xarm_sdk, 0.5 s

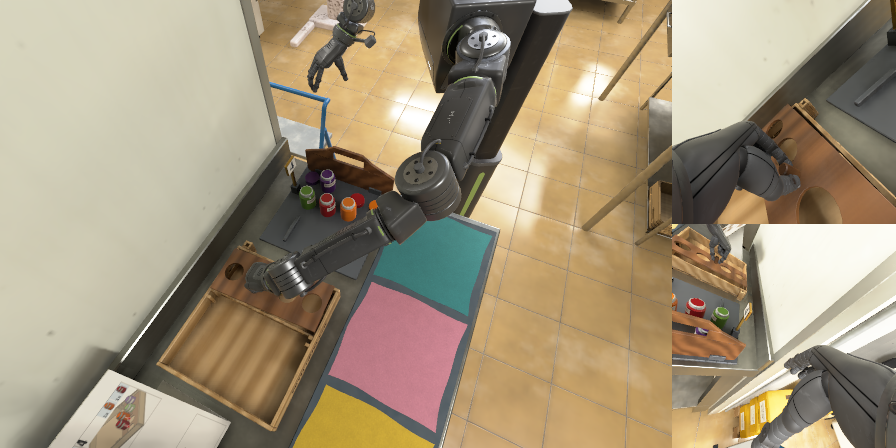R 378 -29 222, 0 0 -100, 92 39 0, 81, tips 13 -10 103, 18 89 104, 3 90 105, -11 90 102, -24 88 86. L 551 519 86, 0 0 -100, -88 47 0, 4, tips 13 -26 105, 14 -47 106, 5 -38 53, -9 -36 47, -18 -35 43. Base. Camera 381 839 857, 0 -53 -85, -100 5 -3
right.set_servo_cartesian([378.4, -28.9, 222.5, 180.0, 0.2, 113.0])
right.set_gripper_position(850)
right.move_thumb(12.5, -10.4, 103.3)
right.move_index(17.8, 89.0, 104.3)
right.move_middle(3.3, 89.6, 105.3)
right.move_ring(-10.5, 89.9, 102.2)
right.move_little(-23.7, 87.9, 85.8)
left.set_servo_cartesian([551.3, 519.1, 86.5, -179.9, -0.1, -118.3])
left.set_gripper_position(45)
left.move_thumb(13.4, -25.7, 104.7)
left.move_index(13.7, -47.4, 105.6)
left.move_middle(5.5, -37.9, 53.0)
left.move_ring(-8.6, -35.7, 47.2)
left.move_little(-18.3, -34.8, 43.0)
base.move(0.0, 0.0, 0.0)

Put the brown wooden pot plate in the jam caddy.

right.set_servo_cartesian([378.4, -28.8, 222.4, 180.0, 0.2, 113.0])
left.set_servo_cartesian([551.3, 519.9, 77.3, -180.1, 0.0, -120.3])
left.set_gripper_position(0)
left.move_thumb(14.6, -37.6, 101.4)
left.move_index(15.3, -35.8, 101.6)
left.move_middle(5.5, -37.9, 52.8)
left.move_ring(-8.7, -35.9, 47.1)
left.move_little(-18.0, -34.9, 42.9)
